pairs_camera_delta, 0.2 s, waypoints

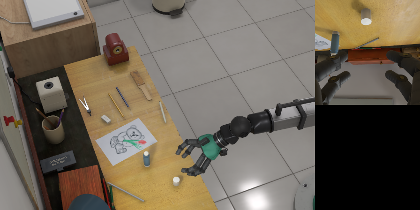R 99 208 1777, -76 54 37, 23 75 -62, 60, tips 18 -38 146, 18 38 147, -18 38 147, -18 -38 147. Camera 1644, -3 -63 -77

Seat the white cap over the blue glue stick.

position x=+1 y=+16 z=+19 rotation rx=-0.2 ry=-0.7 rz=+0.6 grip=+1 thumb thumb_x=+0 thumb_y=+0 thumb_z=+0 index index_x=+0 index_y=+0 index_z=+0 middle middle_x=+0 middle_y=+0 middle_z=+0 ring ring_x=+0 ring_y=+0 ring_z=+0
